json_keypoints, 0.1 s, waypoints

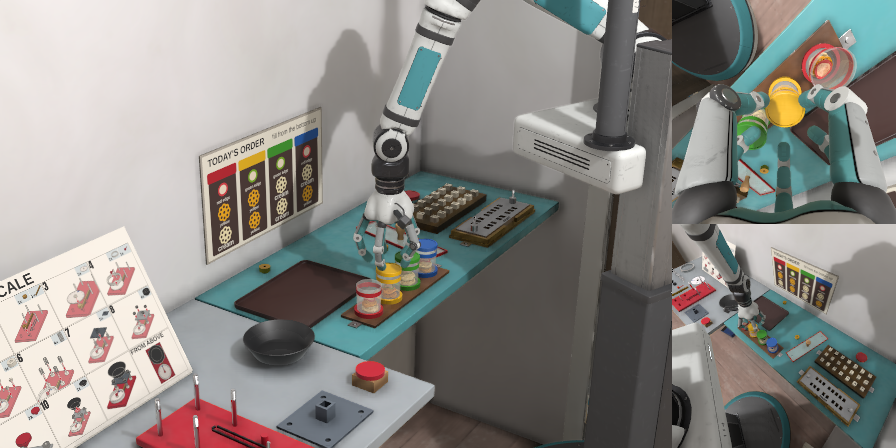R 308 409 103, 0 0 -100, 95 31 0, 65, tips 0 -41 146, 39 -13 147, 24 32 147, -24 32 147, -38 -12 146. Base. Camera -1205 1468 971, 78 -48 -40, -53 -85 -1
{"arm": {"points": [307.5, 408.8, 223.1, 267.4, 395.5, 103.1, 347.9, 422.2, 103.2], "thumb": [0.0, -40.7, 146.4], "index": [39.0, -12.6, 146.9], "middle": [23.9, 32.2, 146.7], "ring": [-23.9, 32.5, 146.6], "little": [-38.2, -12.3, 146.4]}, "base": [0.0, 0.0, 0.000]}

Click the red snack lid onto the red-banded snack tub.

{"arm": {"points": [408.3, 323.8, 245.6, 370.8, 304.6, 125.5, 446.7, 343.2, 125.8], "thumb": [0.0, -40.7, 147.2], "index": [38.9, -12.5, 147.0], "middle": [23.9, 32.2, 146.4], "ring": [-23.7, 31.9, 146.0], "little": [-37.6, -12.2, 146.2]}, "base": [0.1, -0.2, 0.000]}
